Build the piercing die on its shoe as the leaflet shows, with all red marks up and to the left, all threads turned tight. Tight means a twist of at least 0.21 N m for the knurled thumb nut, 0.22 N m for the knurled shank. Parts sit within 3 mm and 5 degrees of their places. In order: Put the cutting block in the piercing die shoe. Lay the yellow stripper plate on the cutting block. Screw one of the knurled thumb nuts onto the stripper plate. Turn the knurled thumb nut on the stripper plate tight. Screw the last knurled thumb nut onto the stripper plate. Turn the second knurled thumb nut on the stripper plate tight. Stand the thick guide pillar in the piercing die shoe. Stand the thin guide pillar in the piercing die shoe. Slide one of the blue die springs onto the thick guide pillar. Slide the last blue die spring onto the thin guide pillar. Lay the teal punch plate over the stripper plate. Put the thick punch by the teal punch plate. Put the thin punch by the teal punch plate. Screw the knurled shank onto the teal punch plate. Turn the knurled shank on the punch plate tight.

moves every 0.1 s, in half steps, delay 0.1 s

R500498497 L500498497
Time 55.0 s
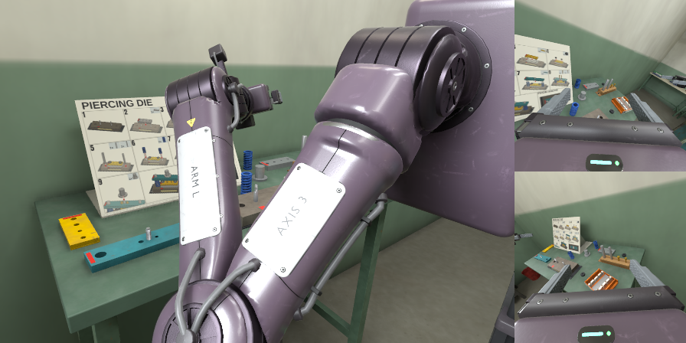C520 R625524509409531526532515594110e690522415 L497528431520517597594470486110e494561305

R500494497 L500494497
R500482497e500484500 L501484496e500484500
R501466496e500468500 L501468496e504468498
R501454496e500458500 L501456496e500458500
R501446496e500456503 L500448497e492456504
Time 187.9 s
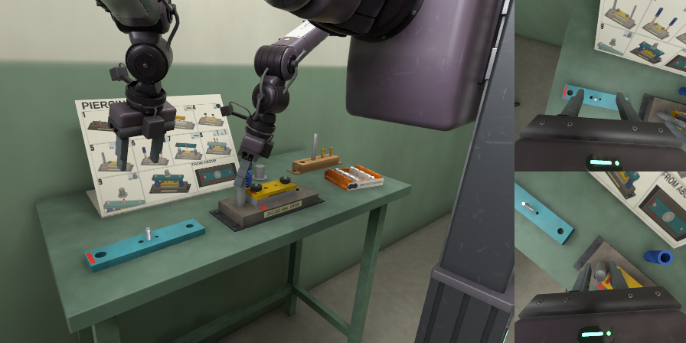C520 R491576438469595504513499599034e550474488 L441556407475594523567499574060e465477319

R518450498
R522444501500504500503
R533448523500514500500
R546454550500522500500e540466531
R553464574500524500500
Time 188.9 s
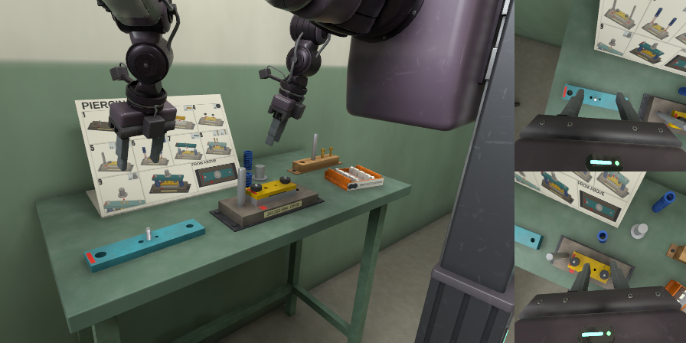C520 R514555468472595514545500589037e580461507 L441556408475594523567499574060e465477319

R560494592500526500500e586498527
R557494592500526500500e590502522
R559494593500524500500e590506515
R560494592500524500500e589508509
R561496590500526500500e585510504
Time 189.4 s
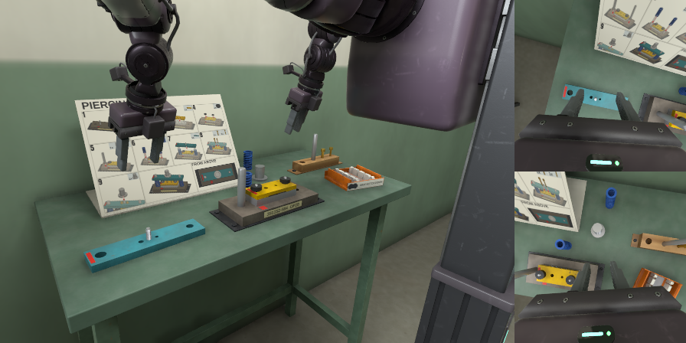C520 R528554492476595520563500577037e601461513 L441556407475594523567499574060e465477319

R560496592500526500500
R560500592501526498500
R558504590501524498500
R557508592500524500500
R558510590500526500500e550514489
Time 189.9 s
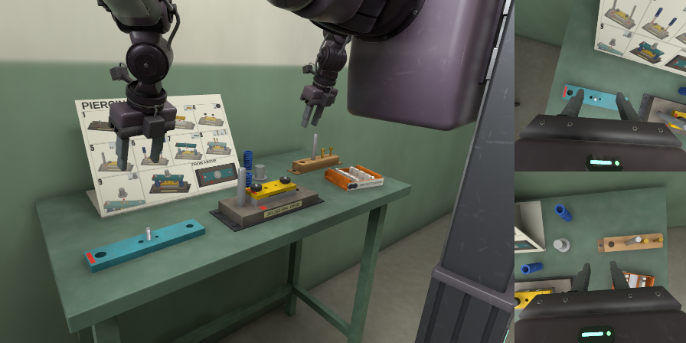C520 R544555517482595525580500560037e624465512 L441556407475594523567499574060e465477319

R553516581502526501500e533512492
R542522572502524501500e518510496
R526528546501520498500e499506502
R508524523501516498500e485508507
R503512507e487504505
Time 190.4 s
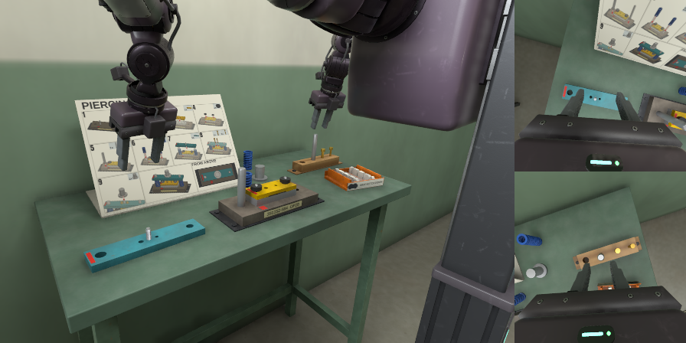C520 R555561536488595528592500540037e632470511 L441556408475594523567500574060e465477319

R501502498
hold
R501498498
R502502501500500500494
R500512503
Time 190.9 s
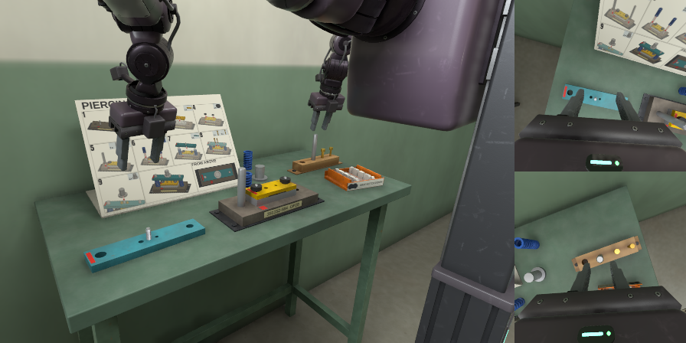C520 R555562536488595529592500539037e632469511 L441556407475594523567500574060e465477319

R498524506500500503500
R497532508
R499534509e488522506
R499534509500500500500e485522507
R499532509
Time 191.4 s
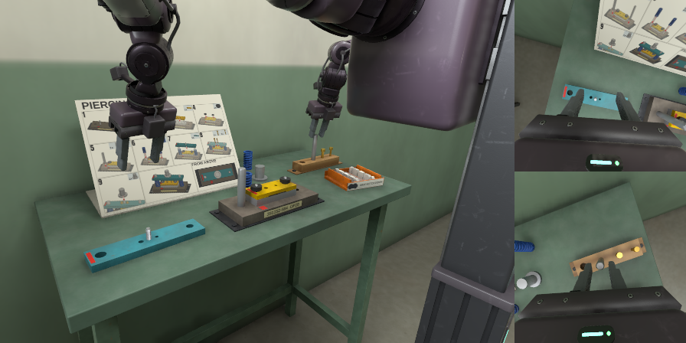C520 R554570539488595529592500539031e630472512 L441556408475594523567500574060e465477319

R497528508
R499524504
R500512503
hold
R501498498
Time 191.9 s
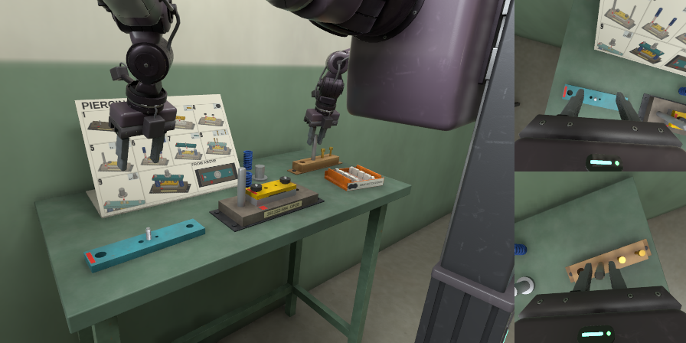C520 R553576541488595529592500539031e627475513 L441556408475594523567500574060e465477319

R502498497500500500470
hold
hold
hold
hold
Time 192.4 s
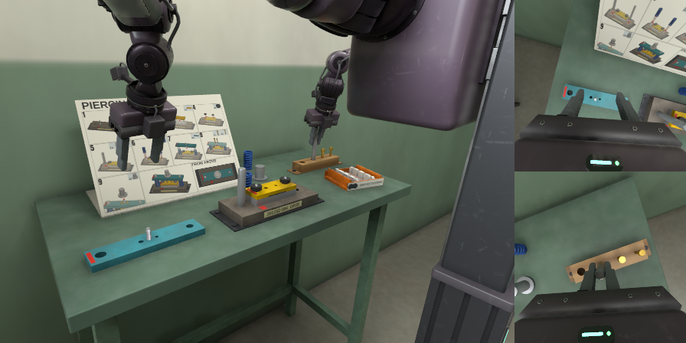C520 R553576541488595528592500539015e627475513 L441556408475594523567500574060e465477319

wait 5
R501498498
hold
hold
R501482498
R501464498
R501450498500498500500
R500446493500494500500
R491448471500486500500
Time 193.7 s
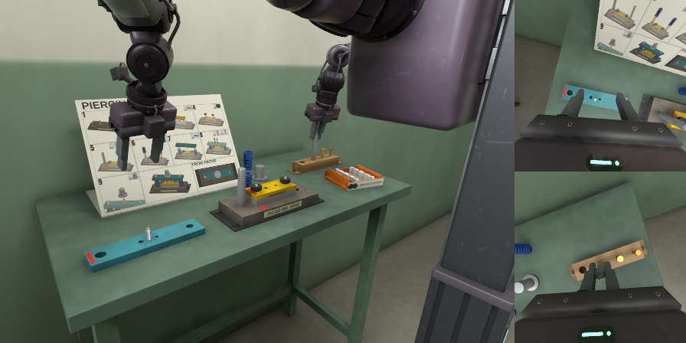C520 R553570541488595528592500539015e629474512 L441556408475594523567500574060e465477319

R482454443500478500500
R473464420502476501500
R469474405500474500500e479486505
R467484398500474500500e465482507
R467490398500474500500
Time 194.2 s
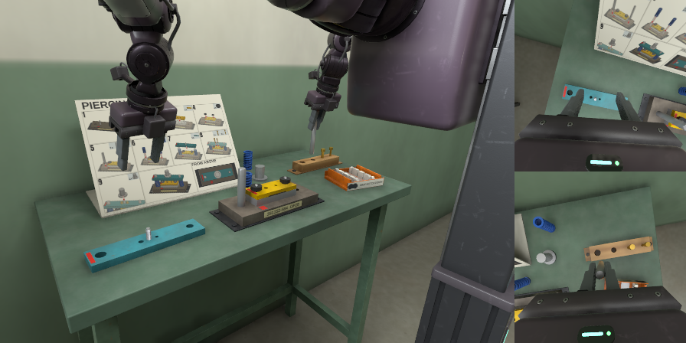C520 R546558521482595525581500559015e628469512 L441556408475594523567500574060e465477319

R468496396500474500500
R470496398500474500500
R470500398498474499500
R470500398497474500500e422488503
R470506398499474502500e418490501
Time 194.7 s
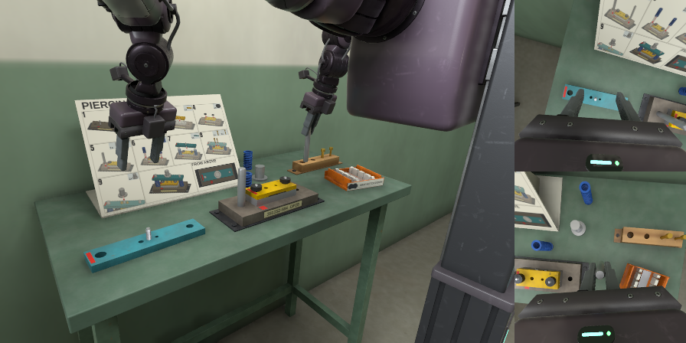C520 R538558496477595521566499575015e615467514 L441556408475594523567500574060e465477319

R470512400500474500500e409498497
R473522410500474500500e414506493
R477528425500474500500
R489530453500478500500
R498526482499484502500
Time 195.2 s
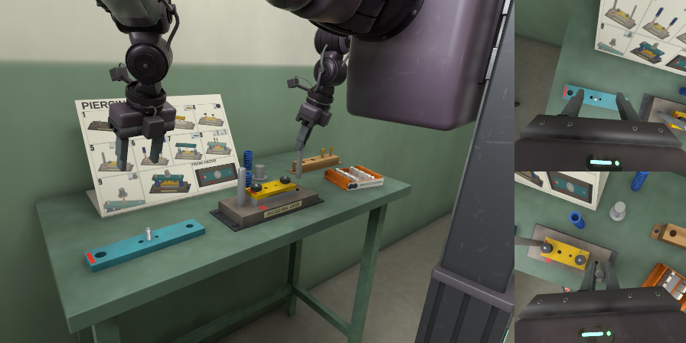C520 R529563470473595514545499589015e591467512 L441556407475594523567500574060e465477319

R504514498
hold
R503498500
hold
hold
